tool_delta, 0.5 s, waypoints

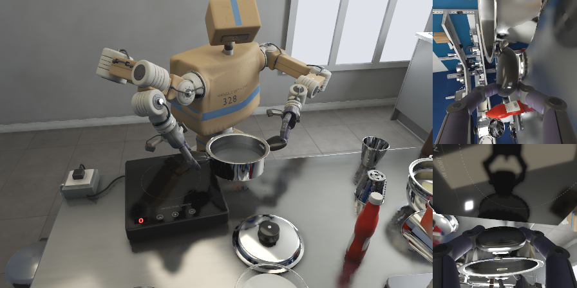R -72 581 773, 44 88 16, -33 0 95, 45, tips 0 -36 145, 0 26 146. L 213 577 872, -37 24 -90, 11 97 21, 17, tips 0 18 146, 0 -16 145. Camera 715, 0 56 83, 100 0 0

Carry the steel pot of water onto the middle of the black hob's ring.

R616485436483510464485t500528492i500457478 L668487533502538491486t500468482i500533483
